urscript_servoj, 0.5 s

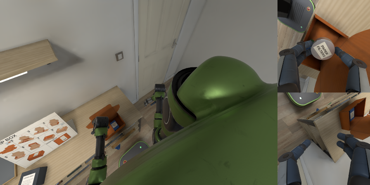R joints 44 -7 113 -5 -103 -115, 343 -383 978, 20 54 -82, 28 77 57, 68, tips 0 -43 146, 12 42 147, -12 41 146. L joints -33 -3 104 -34 -80 -121, 442 56 951, -1 1 -100, 89 45 -1, 52, tips 0 34 145, 12 -35 147, -12 -35 147. Torso joints 783. Base. Camera 88 -46 1778, 44 -36 -82, -64 -77 0
servoj([0.7651, -0.1309, 1.9687, -0.0803, -1.7964, -2.0074]) # right
rq_move(118) # right
set_thumb([0.000, -0.043, 0.146]) # right
set_index([0.012, 0.042, 0.147]) # right
set_middle([-0.012, 0.041, 0.146]) # right
servoj([-0.5829, -0.0602, 1.8166, -0.6004, -1.4045, -2.1056]) # left
rq_move(151) # left
set_thumb([0.000, 0.034, 0.145]) # left
set_index([0.012, -0.035, 0.147]) # left
set_middle([-0.012, -0.035, 0.147]) # left
set_torso([0.783])
set_base([0.000, 0.000, 0.0000])

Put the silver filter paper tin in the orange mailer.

servoj([-0.5717, -0.0380, 1.5123, -0.6467, -1.1573, -1.9398]) # left
rq_move(180) # left
set_thumb([0.000, 0.025, 0.143]) # left
set_index([0.012, -0.028, 0.146]) # left
set_middle([-0.012, -0.027, 0.146]) # left
set_base([0.000, 0.000, 0.0001])
